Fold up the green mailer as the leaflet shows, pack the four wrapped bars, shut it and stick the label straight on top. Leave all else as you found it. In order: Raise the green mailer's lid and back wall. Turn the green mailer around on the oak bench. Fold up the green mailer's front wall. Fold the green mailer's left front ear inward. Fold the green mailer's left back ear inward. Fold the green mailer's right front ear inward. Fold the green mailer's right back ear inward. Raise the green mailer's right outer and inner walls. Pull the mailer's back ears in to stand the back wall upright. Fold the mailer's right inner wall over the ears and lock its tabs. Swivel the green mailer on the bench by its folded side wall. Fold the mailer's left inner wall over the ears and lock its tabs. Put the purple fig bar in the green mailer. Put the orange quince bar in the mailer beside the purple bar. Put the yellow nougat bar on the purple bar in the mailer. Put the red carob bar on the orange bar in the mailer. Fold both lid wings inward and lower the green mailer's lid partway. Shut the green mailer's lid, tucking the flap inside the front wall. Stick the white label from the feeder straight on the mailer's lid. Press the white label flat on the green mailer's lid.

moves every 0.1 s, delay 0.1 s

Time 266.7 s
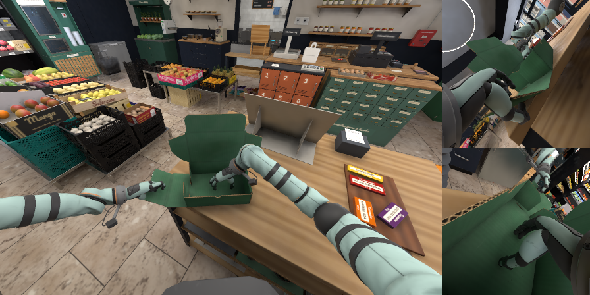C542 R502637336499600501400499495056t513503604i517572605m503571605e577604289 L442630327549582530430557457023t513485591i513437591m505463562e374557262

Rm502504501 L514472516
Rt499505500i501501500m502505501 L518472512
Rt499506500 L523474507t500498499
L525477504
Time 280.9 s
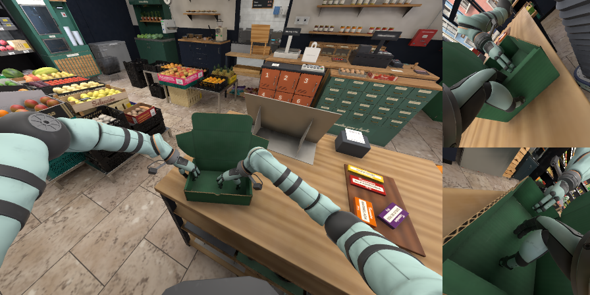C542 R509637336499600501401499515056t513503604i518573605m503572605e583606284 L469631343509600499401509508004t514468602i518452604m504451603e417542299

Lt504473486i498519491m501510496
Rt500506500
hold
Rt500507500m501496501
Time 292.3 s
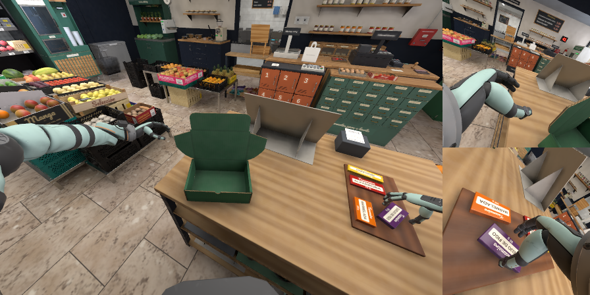C542 R657631307499600500454500589061t513502604i518576606m503576605e628589229 L440597376591542496496500400048t513491605i518430605m504431605e399545291

R499509499
R499502499
hold
hold
Rt500505500i500497500m500495500
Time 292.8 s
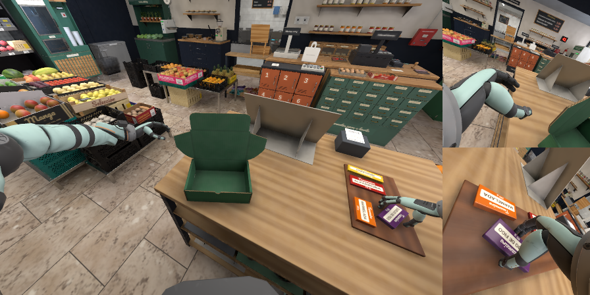C542 R657635307500600500454500589061t513502604i518576606m503576605e626592230 L440597376591542496496500400048t513491605i518430605m504431605e399545291

hold
Rt500505500i500496500m500495500
Rt500505500i500496500m500495500
Rt500505500m500495500
Ri500496500m500495500
Rt500499500i500496500m501500500
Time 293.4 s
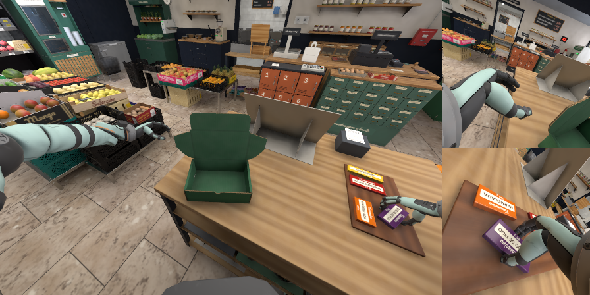C542 R657635307500600500454500589048t513509604i518570606m503569605e626592230 L440597376591542496496500400048t513491605i518430605m504431605e399545291

Ri500496500
Rt500504500i500499500m500498500
Rt501516498i500494499m500495499
Rt501525496i500488498m500492498
Rt501526495i499485498m500491498
R499491499t501526495i499483497m500489498
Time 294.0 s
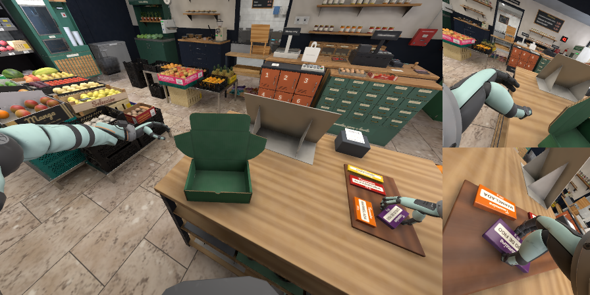C542 R657635307500600500454500589045t513511604i518568605m504569605e626592230 L440597376591542496496500400048t513491605i518430605m504431605e399545291

R499478499
R499464499e507486498
R498452499t502526494
R492451501500498500500
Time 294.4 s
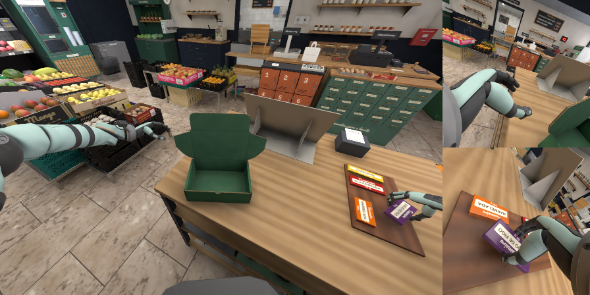C542 R656624307500600500454500589044t513511605i517568605m504568605e628588228 L440597376591542496496500400048t513491605i518430605m504431605e399545291

R482459503500496500500
R469472507500494500500
R454486511500490501500
R444494514500487501500
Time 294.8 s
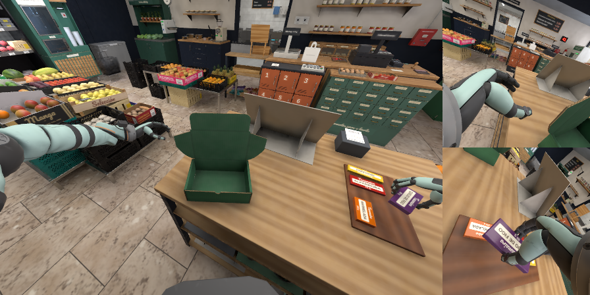C542 R649610309501600500449500586044t513511605i517568605m504568605e631580227 L440597376591542496496500400048t513491605i518430605m504431605e399545291

R440497515500486501500
R440498515500487501500e498506515
R439499515500487501500
R439499515501486501500
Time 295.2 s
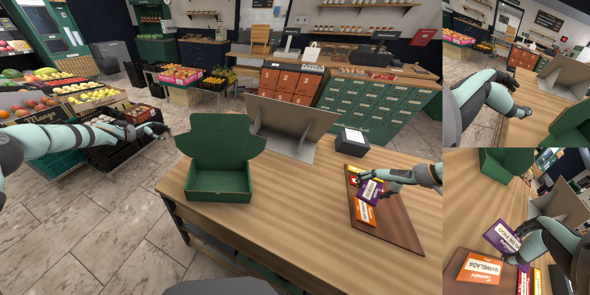C542 R621609316501600499432501573044t513511605i517568605m504568605e631581230 L440597376591542496496500400048t513491605i518430605m504431605e399545291

R440498515501486501500
R439498515501487501500e494506532
R439498516501487501500e491508537
R440498516500486501500e488509541
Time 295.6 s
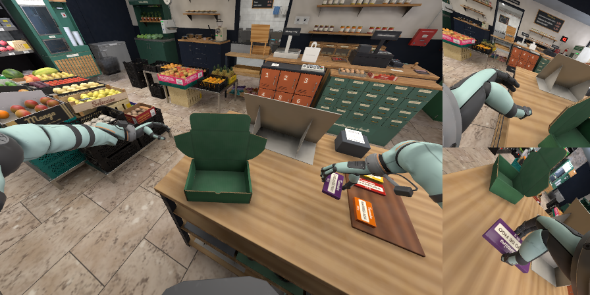C542 R594609323501600500418501558044t513511605i517568605m504568605e630582241 L440597376591542496496500400048t513491605i518430605m504431605e399545291

R440498515500486501500
R439498515501487501500
R439498514501487501500
R438498513501488501500e471512544
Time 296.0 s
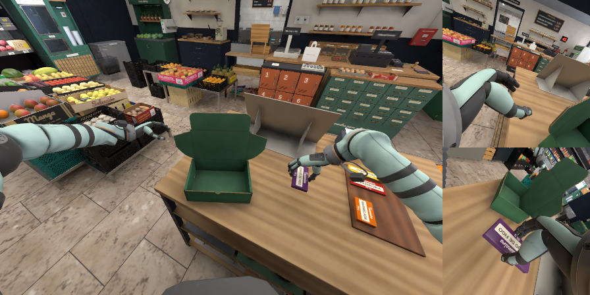C542 R568609330501600499408501540044t513511605i517568605m504568605e624584259 L440597376591542496496500400048t513491605i518430605m504431605e399545290

R438497511501490501500e467513542
R438497509501491501500e464510539
R438498508501492501500e462508537
R437498507501493501500e459506535
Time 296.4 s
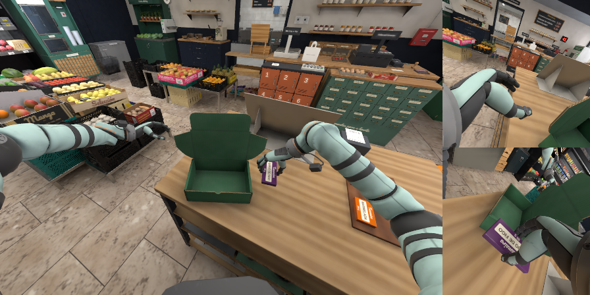C542 R542609335501600499403501526044t513511605i517568605m504568605e611589277 L440597376591542496496500400048t513491605i518430605m504431605e399545290

R437498506501493501500e456505533
R438498506501493501500e453503530
R438498506501493501500e450501528
R437497507501493501500t500526494e447498525
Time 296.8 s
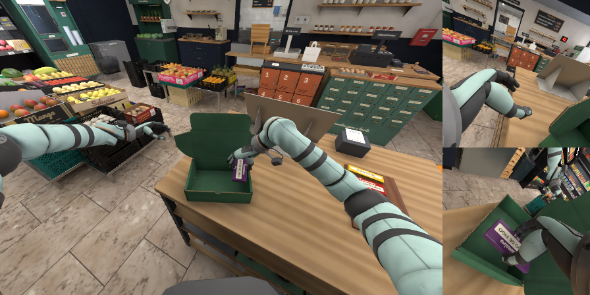C542 R515609338500600499401500516044t513511605i517568605m504568605e593590291 L440597376591542496496500400048t513491605i518430605m504431605e399545290

R437498507501493501500e445495521
R447506505501494500500e452499512
R464521502501495500500
R480523500
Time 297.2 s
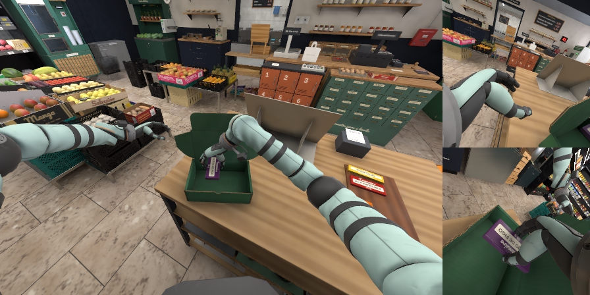C542 R491612341501600499400501506044t512511605i517568605m504568605e571589300 L440597376591542496496500400048t513491605i518430605m504431605e399545290

R493511499
hold
hold
hold
